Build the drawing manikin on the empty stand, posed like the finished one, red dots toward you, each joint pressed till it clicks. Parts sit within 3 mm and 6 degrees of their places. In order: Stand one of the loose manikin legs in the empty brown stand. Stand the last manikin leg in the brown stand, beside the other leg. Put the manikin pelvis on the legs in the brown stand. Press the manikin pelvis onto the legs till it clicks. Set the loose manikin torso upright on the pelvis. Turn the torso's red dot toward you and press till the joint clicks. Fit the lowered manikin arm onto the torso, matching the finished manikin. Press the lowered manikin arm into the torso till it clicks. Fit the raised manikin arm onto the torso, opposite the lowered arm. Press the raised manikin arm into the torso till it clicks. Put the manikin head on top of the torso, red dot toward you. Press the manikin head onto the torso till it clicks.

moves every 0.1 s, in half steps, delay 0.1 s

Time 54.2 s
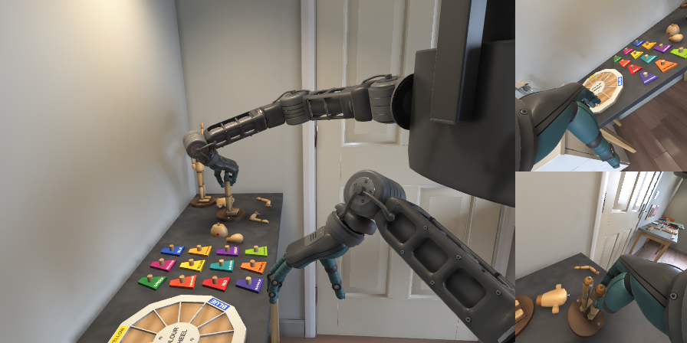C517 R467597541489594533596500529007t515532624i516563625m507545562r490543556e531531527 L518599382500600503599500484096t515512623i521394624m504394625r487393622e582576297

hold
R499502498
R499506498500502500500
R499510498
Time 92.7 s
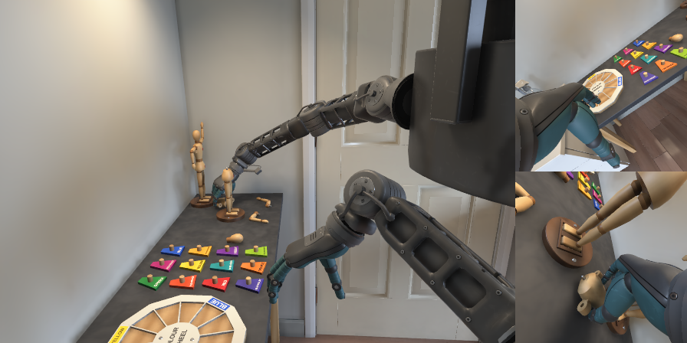C517 R455624574470592525432498426033t515513624i515579625m506543574r490540566e550542537 L518599382500600503599500484096t515512623i521394624m504394625r487393622e582576297

Rt500503500i500495500
Rt500503500i500495500
Rt500504500i500495500
Rt500504500i500495500
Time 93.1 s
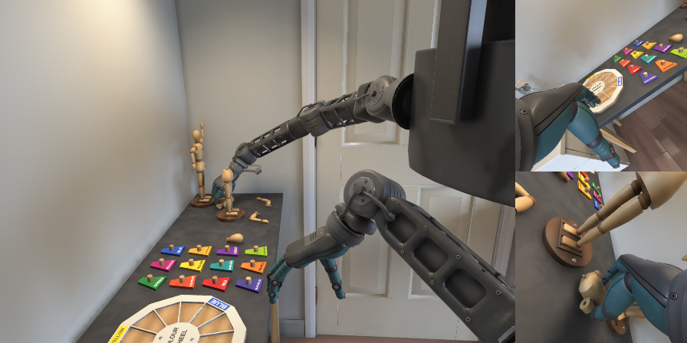C517 R455624574470592525432498426026t515517624i515574625m506543574r490540566e550542537 L518599382500600503599500484096t515512623i521394624m504394625r487393622e582576297

Rt500500501i500499500
Rt500505499i500494499
Rt501512498i501488498m500500497r500500497
Rt501518496i502483496
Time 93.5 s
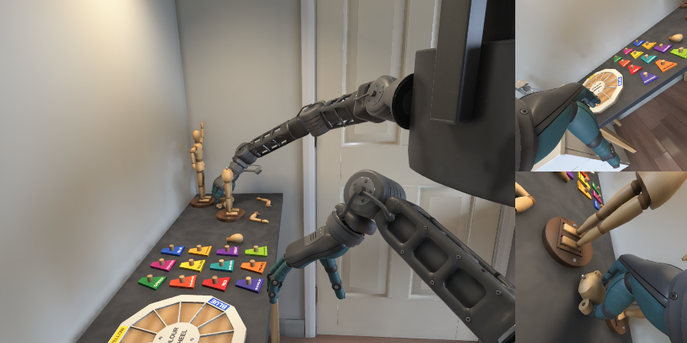C517 R455624574470592525432498426024t515518625i515572625m507543574r490540566e550542537 L518599382500600503599500484096t515512623i521394624m504394625r487393622e582576297

R500498500m500500497r500500497
R500484500t501518496i502482495m500500497r500500497
R503470501501502502500m500500497
R503462501m500500497r500500497
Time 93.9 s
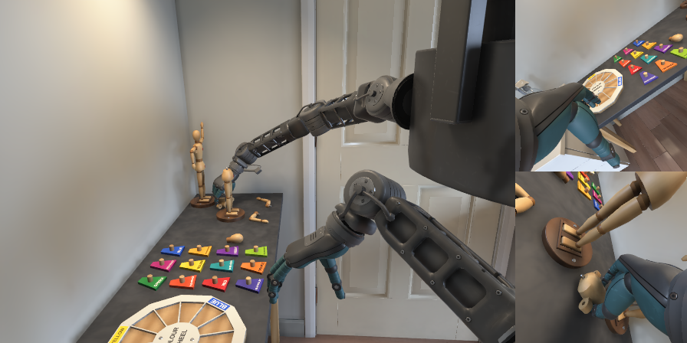C517 R455622574470592526432498426022t515520624i515571625m507543570r490540561e551539538 L518599381500600503599500484096t515512623i521394624m504394625r487393622e582576297

R503466501i503482496m500500497r500501497
R499478498
Rm500500497r500501498
hold
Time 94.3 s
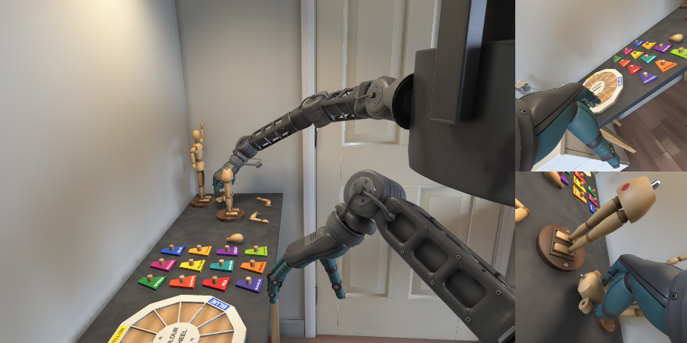C517 R455617574469592526432498427022t515520624i515571625m507543566r490541558e553535540 L518599382500600503599500484096t515512623i521394624m504394625r487393622e582576297

Rm500501497r500501498
R501496502498502501500
R497482503496504500500
R492466507491508499500
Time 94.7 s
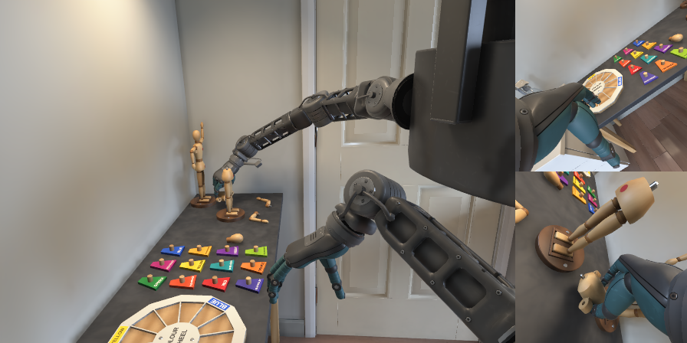C517 R455616574470592525431497428023t515520624i515571625m507544563r490542556e553534540 L518599382500600503599500484096t515512623i521394624m504394625r487393622e582576297

R486460509480514499500
R485464512472520500500
R488470507470522499500
R491468504470522499500
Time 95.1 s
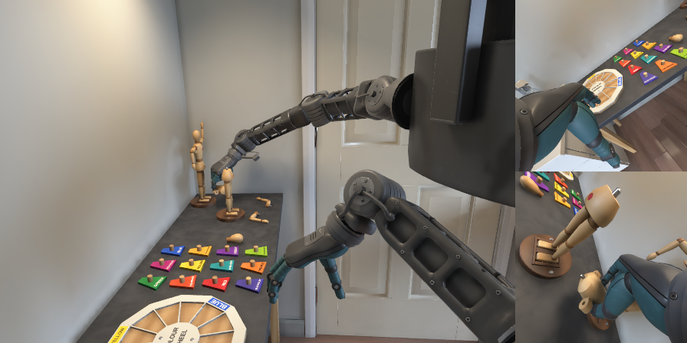C517 R453609575472595515424487436023t515520624i515571625m507544563r490542556e551536539 L518599382500600503599500484096t515512623i521394624m504394625r487393622e582576297

R494466500470522499500
R496464500468524499500
R499464498468524499500
R502464495470524499500
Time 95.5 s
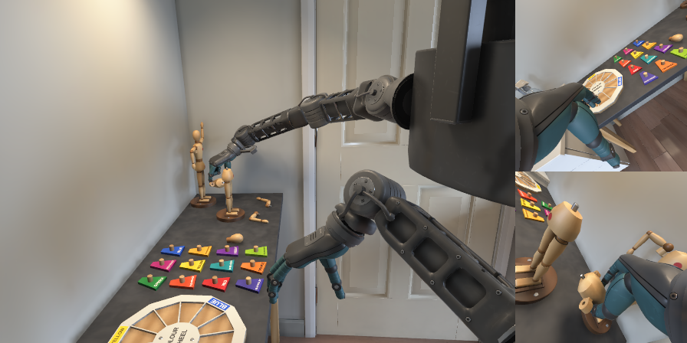C517 R452602575473596497415475454023t515520624i515571625m507544563r490542556e551535539 L518599382500600503599500484096t515512623i521394624m504394625r487393622e582576297

R503464490470524499500
R507464489468524499500
R506464487468522499500
R508464486470522499500
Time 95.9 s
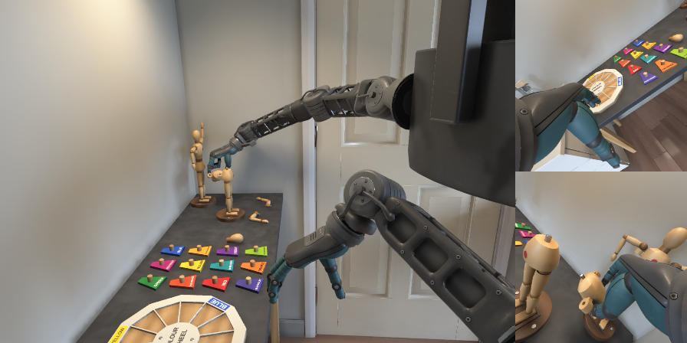C517 R453595572472594480409467475023t515520624i515571625m507544563r490542556e554527541 L518599382500600503599500484096t515512623i521394624m504394625r487393622e582576297

R509466484470524499500
R511466483468524499500
R510466481468522499500
R509466479468522499500
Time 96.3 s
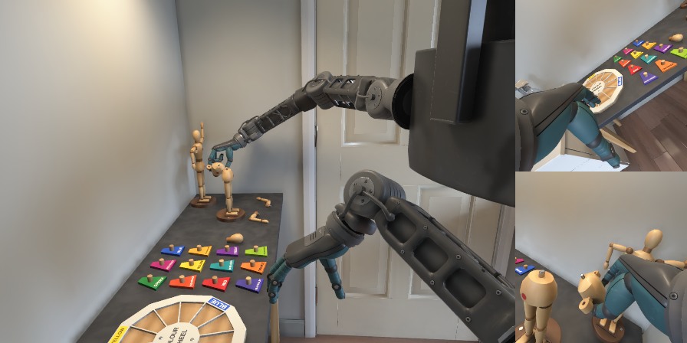C517 R455587568468588464406465498023t515520624i515571625m507544563r490542556e557516542 L518599382500600503599500484096t515512623i521394624m504394625r487393622e582576297

R511468479468522499500
R515470477468524499500e527460503
R515470477470524499500
R514470475470522499500
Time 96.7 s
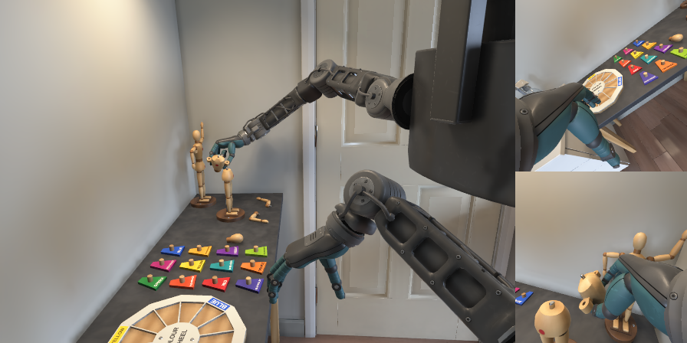C517 R457581563461578451408467521023t515520624i515571625m507544563r490542556e563507542 L518599382500600503599500484096t515512623i521394624m504394625r487393622e582576297

R516472475468522499500
R518474474468522499500
R520476473470522499500
R518478474470524499500
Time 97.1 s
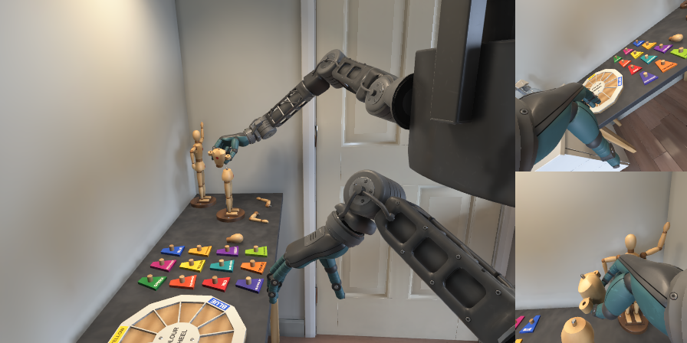C517 R461575558453566442413475542023t515520624i515571625m507544563r490542556e568500542 L518599382500600503599500484096t515512623i521394624m504394625r487393622e582576297

R520480473468524499500
R521482471468522499500
R521484471470522499500
R522490473472522500500
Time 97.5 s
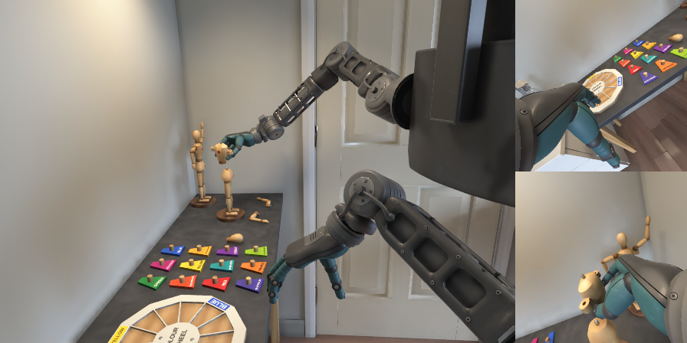C517 R465571552443553437421487560023t515520624i515571625m507544563r490542556e576495541 L518599382500600503599500484096t515512623i521394624m504394625r487393622e582576297

R519506478478516500500
R513518484485510499500
R505516492
hold
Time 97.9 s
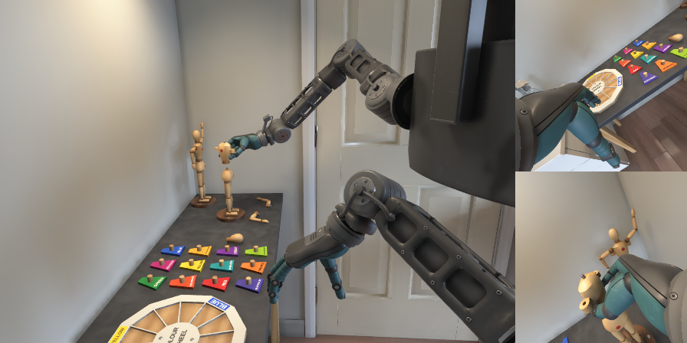C517 R468572548436544436428497570023t515520624i515571625m507544563r490542556e579496542 L518599382500600503599500484096t515512623i521394624m504394625r487393622e582576297

hold
hold
R500502500
R502506499501500497500
R502508499
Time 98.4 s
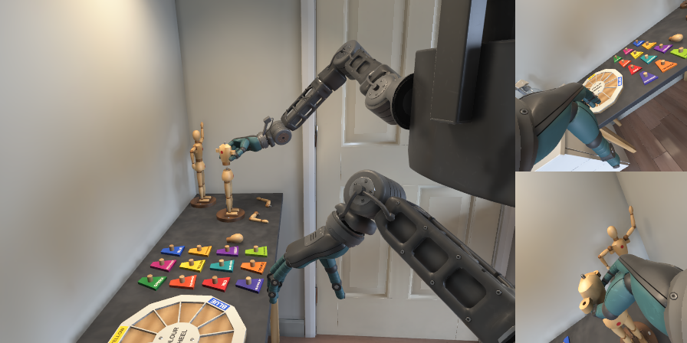C517 R468573548437544436428497570023t515520624i515571625m507544563r490542556e579496542 L518599382500600503599500484096t515512623i521394624m504394625r487393622e582576297

R500508500
R501508502
R501508502
R500508500
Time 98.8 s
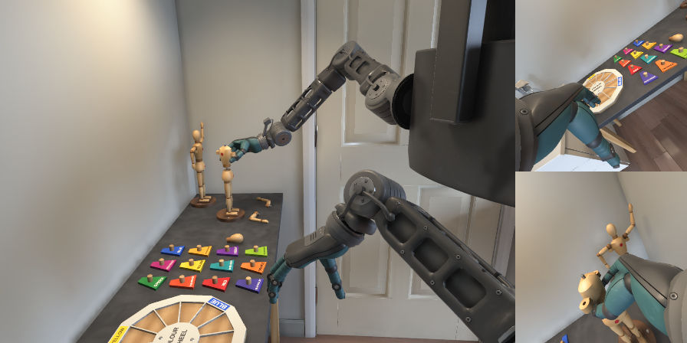C517 R468575548437545437428498570023t515520624i515571625m507544563r490542556e578497542 L518599382500600503599500484096t515512623i521394624m504394625r487393622e582576297

R500508500
R500504500
hold
hold
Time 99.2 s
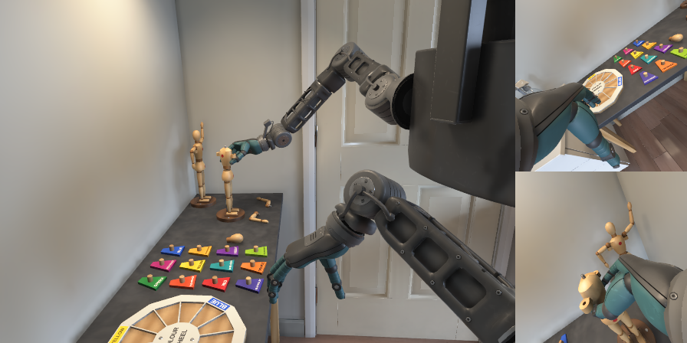C517 R468576548437545437428498570023t515520624i515571625m507544563r490542556e578497542 L518599382500600503599500484096t515512623i521394624m504394625r487393622e582576297

R500502500
R500506500
R500508500
hold
R500502500
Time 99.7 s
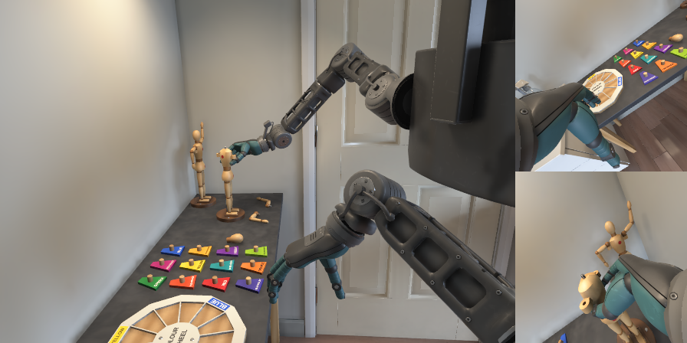C517 R468577548437545437428498570023t515520624i515571626m507544563r490542556e578498543 L518599382500600503599500484096t515512623i521394624m504394625r487393622e582576297

hold
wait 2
Rt501509499i501491498
Rt500501500i500499500
Rt500498500i500502500
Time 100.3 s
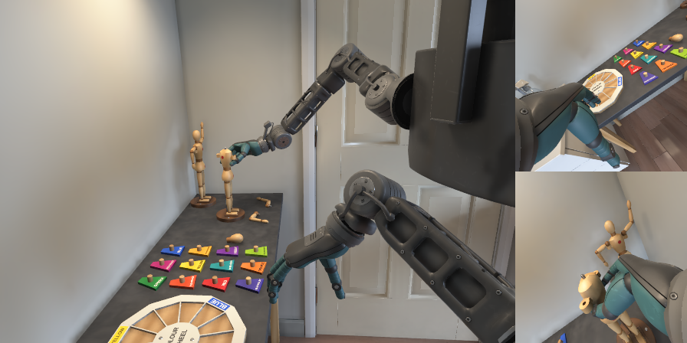C517 R468577548437545437428498570024t514519624i515572626m507544563r490542556e578498543 L518599382500600503599500484096t515512623i521394624m504394625r487393622e582576297

Rt500496500i500504500
Rt500492500i500509500m500499503r500499502
Rt500492500i500509500m500500506r500499505
Rt500497500i500505500m500498507r500498506
Rm500500506r500499506
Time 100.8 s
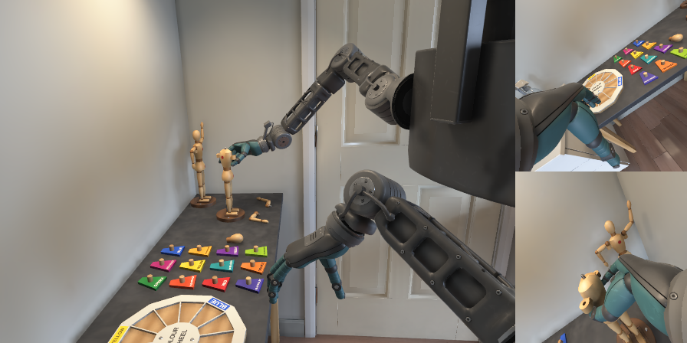C517 R468577548437545437428498570036t514511624i515581626m507544567r490541559e578498543 L518599382500600503599500484096t515512623i521394624m504394625r487393622e582576297

Rt501501500m500500505r500499505
hold
Rm500500502r500500502
hold
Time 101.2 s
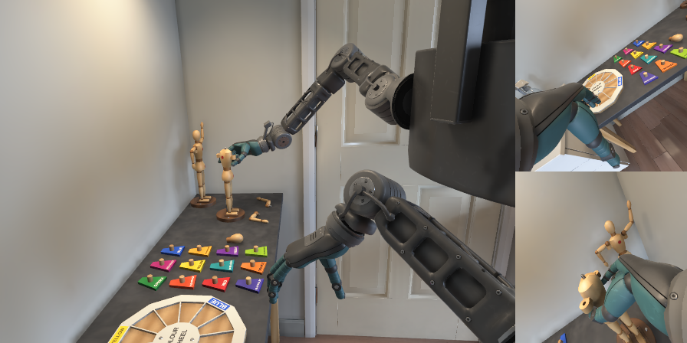C517 R468577548437545437428498570035t515512624i515582626m507543573r490540565e578498543 L518599382500600503599500484096t515512623i521394624m504394625r487393622e582576297

hold
R507498508517500494500t500495500i500505500m500500501
R515496516531500486500
R518490519539500483500i500504500
R516488515536498482500
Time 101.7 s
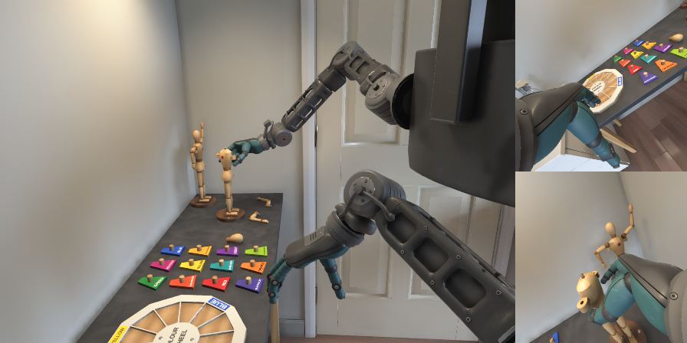C517 R470577550440557444428493569041t515508624i515586626m507543574r490540566e581494541 L518599382500600503599500484096t515512623i521394624m504394625r487393622e582576297

R514482510536496482500
R510478509537496480500
R506474504535496478500e532488494
R500472500534496477500e540512504
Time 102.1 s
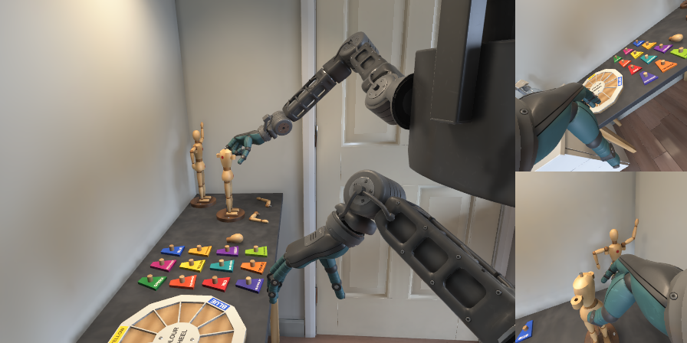C517 R474574553451577460425486565042t515507624i515586626m507543574r490540566e586489539 L518599382500600503599500484096t515512623i521394624m504394625r487393622e582576297

R497470497534496477500e534520506
R494470496533496475500e513506501
R493474492531496473500e490488495
R489476489530498472500
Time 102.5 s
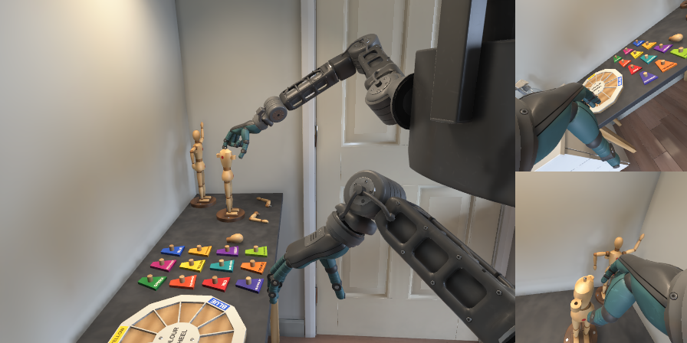C517 R474569553467592478421485559042t515507624i515586626m507543574r490540566e590491540 L518599382500600503599500484096t515512623i521394624m504394625r487393622e582576297

R487480488530500472500
R486484486530500472500
R484488485529500470500
R484492485527502470500
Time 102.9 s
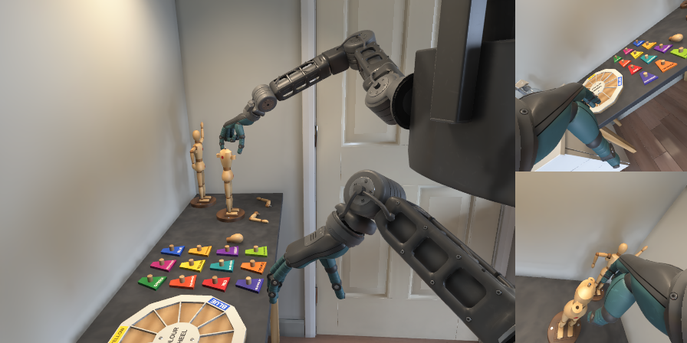C517 R472565551486599498418490556042t515507624i515586626m507543574r490540566e582488539 L518599382500600503599500484096t515512623i521394624m504394625r487393622e582576297

R483498483527504470500
R482504481527506470500
R479512478525508471500e428530502
R480516480522508474500e432536500
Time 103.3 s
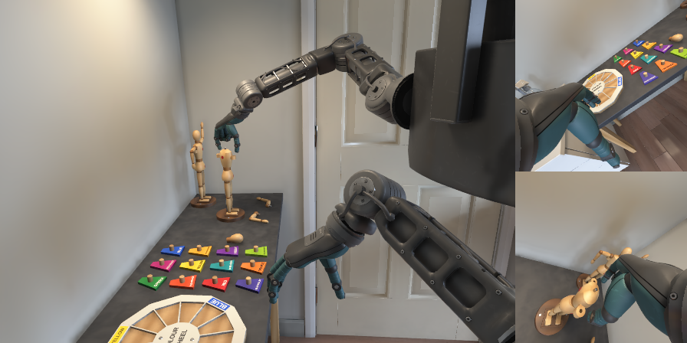C517 R469565547508598517418497557042t515507624i515586626m507543574r490540566e569492539 L518599382500600503599500484096t515512623i521394624m504394625r487393622e582576297

R489512487515506484500
hold
hold
R500500500
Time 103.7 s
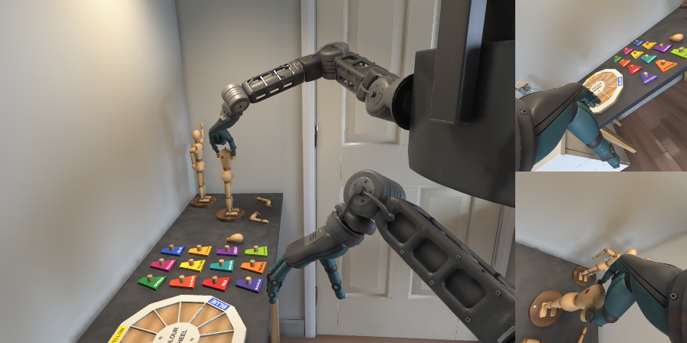C517 R468566545519595525420500560042t515507624i515586626m507543574r490540566e564496539 L518599382500600503599500484096t515512623i521394624m504394625r487393622e582576297

Rt500506500i500496500
hold
hold
Rt500504500i500496500
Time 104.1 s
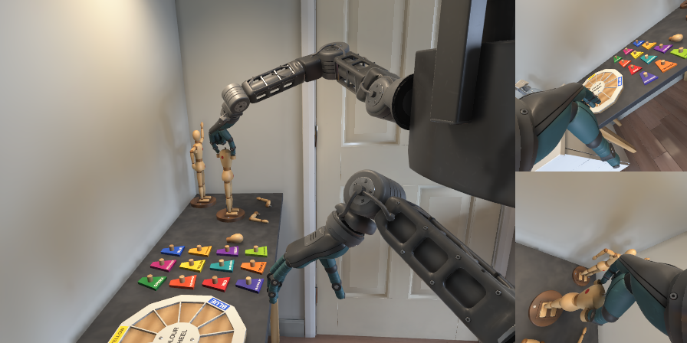C517 R468566545518595525420500559035t515513624i515583626m507543574r490540566e564496539 L518599382500600503599500484096t515512623i521394624m504394625r487393622e582576297

Rt500503500i500496500
Rt500503500i500496500
Rt500503500i500495500
Rt500499500i500495500
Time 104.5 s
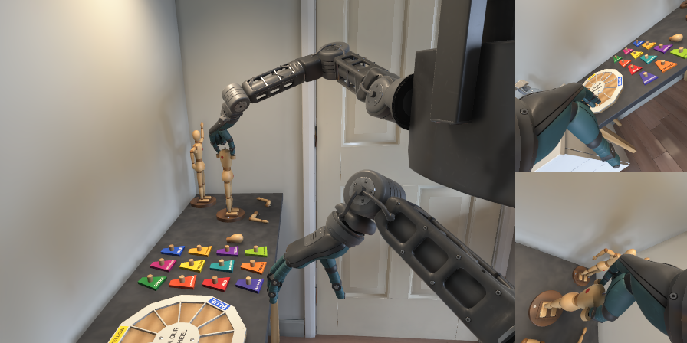C517 R468567545518595525420500559030t515515624i515578626m507543574r490540566e564496539 L518599382500600503599500484096t515512623i521394624m504394625r487393622e582576297

Ri500494500
Rt501505499i501496499
Rt501513498i501491498m500500497r500501498
Rt501520497i502486497r500500497
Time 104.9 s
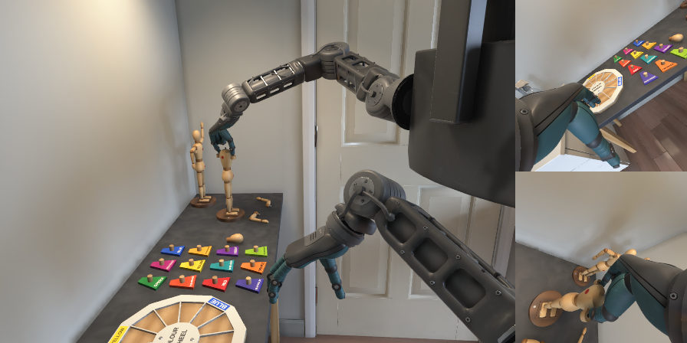C517 R468567545518595525420500559029t515515624i515575625m507543574r490540565e564496539 L518599382500600503599500484096t515512623i521394624m504394625r487393622e582576297

R500500500500496500500i502484497m500500497r500500497
R502500499500484500500t501518497i502483496m500500497r500500497
R501498497500470500500m500500497r500500497
R502498499500462500500m500500497
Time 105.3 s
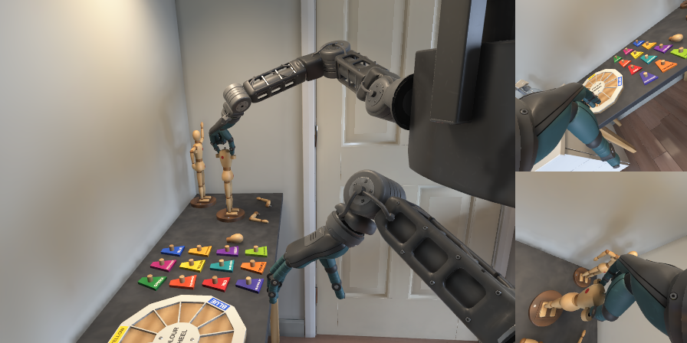C517 R468566545516595527414500551027t515517624i515575625m507543569r490540561e566494539 L518599382500600503599500484096t515512623i521394624m504394625r487393622e582576297

R502498499500460500500t502518497m500500497r500501497
R502498499500462500500
R502498499500462500500m500500497r500501497
R502498499500462500500
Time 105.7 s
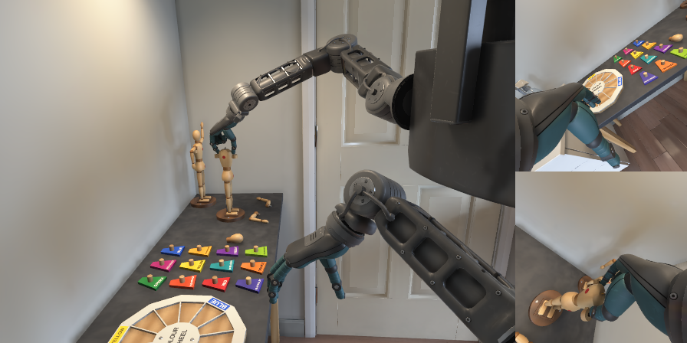C517 R468566545508595530403500525027t515516624i515575625m507543566r490541558e571490539 L518599382500600503599500484096t515512623i521394624m504394625r487393622e582576297

R502500499500460500500i502483497m500500497r500501498
R502500499500460500500
R503500501498462501500
R503500501498462501500m500501499r500501499
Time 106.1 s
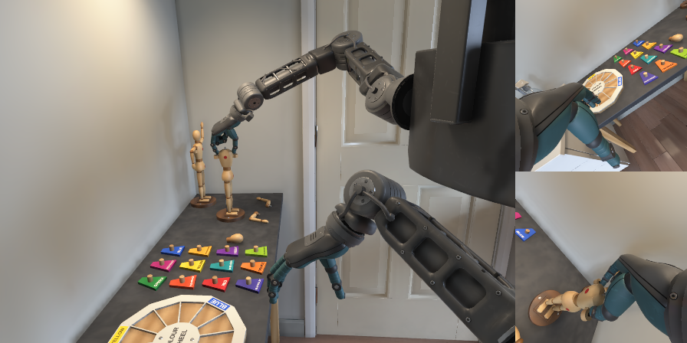C517 R468566545499595531400500497027t515517624i516575625m507543563r490542556e576488538 L518599382500600503599500484096t515512623i521394624m504394625r487393622e582576297

R502500499500462500500
R502498499500462500500
R501500502500462500500
R501500502500460500500
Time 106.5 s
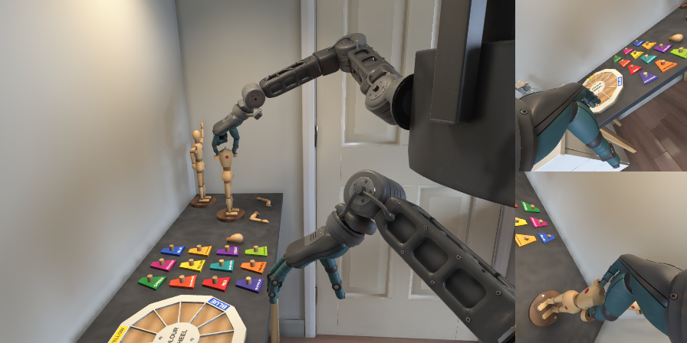C517 R468566545491595529404500471028t515517624i516575625m507544563r490543555e579492540 L518599382500600503599500484096t515512623i521394624m504394625r487393622e582576297

R502500499502460499500
R502500499502460499500
R503500501500462500500
R503500501500462500500
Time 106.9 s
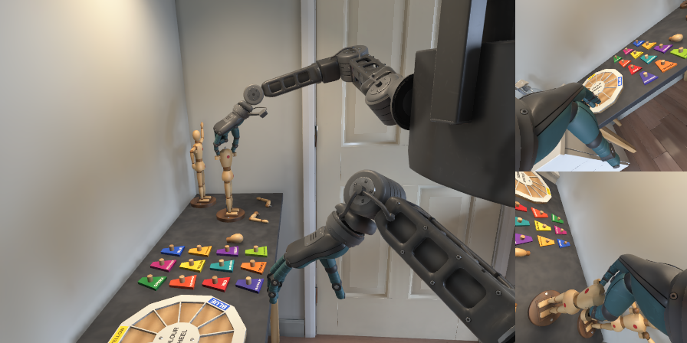C517 R468567545483595525416500445028t515517624i516575625m507544563r490543555e581501544 L518599382500600503599500484096t515512623i521394624m504394625r487393622e582576297

R503500501500460500500
R500500500500460500500
R501500502500462500500
R501500502502462499500
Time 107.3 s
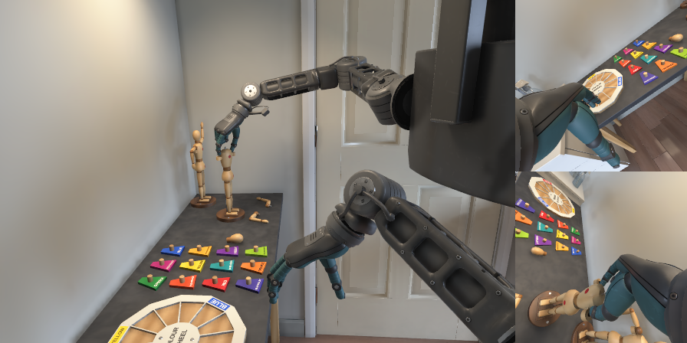C517 R468566545477595519434499424028t515516624i516575625m507544563r490543555e579508545 L518599382500600503599500484096t515512623i521394624m504394625r487393622e582576297

R503500501500460500500
R500498500500460500500
R501498502500462500500
R501500502500462500500
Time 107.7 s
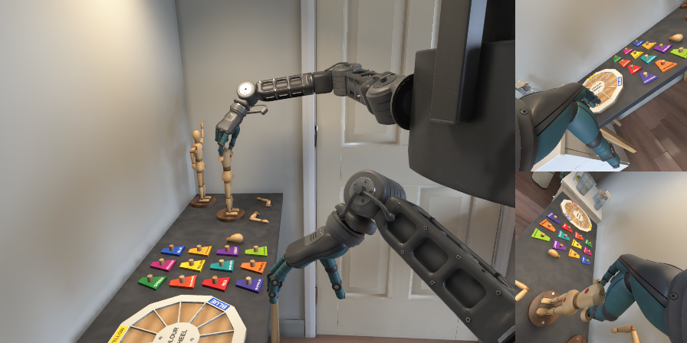C517 R468566545472595512458499409028t515516624i516575625m507544563r490543555e575513545 L518599382500600503599500484096t515512623i521394624m504394625r487393622e582576297

R501500502500462500500
R501500502500462500500
R501500502500464500500
R501500502500476500500
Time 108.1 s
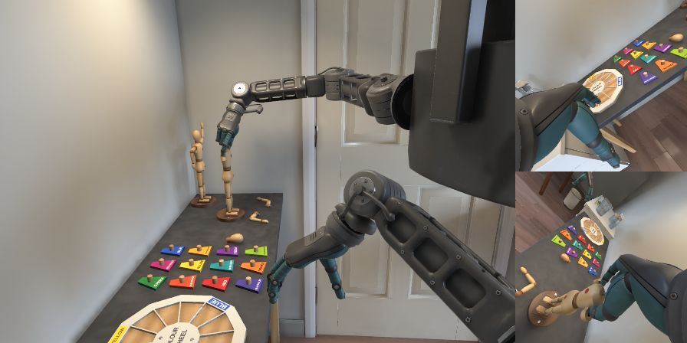C517 R468566545469595504484498401028t515516624i516575625m507544563r490543555e568516545 L518599382500600503599500484096t515512623i521394624m504394625r487393622e582576297

R500500500t503518497i501483497m500501500
hold
hold
R500500500502506499500
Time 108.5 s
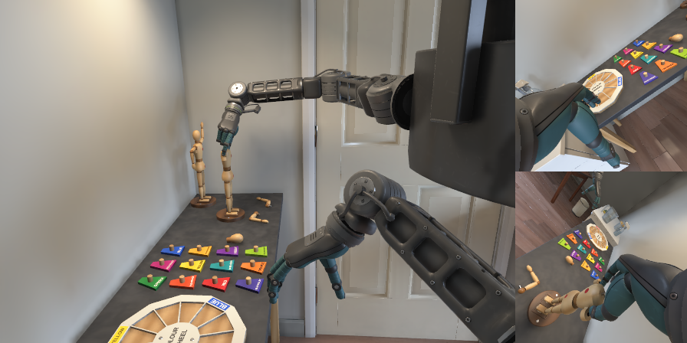C517 R468566545469595502488498401028t516516624i515575626m507545563r490543555e567517545 L518599382500600503599500484096t515512623i521394624m504394625r487393622e582576297

R500500500504510499500
R500500500502508499500
hold
hold
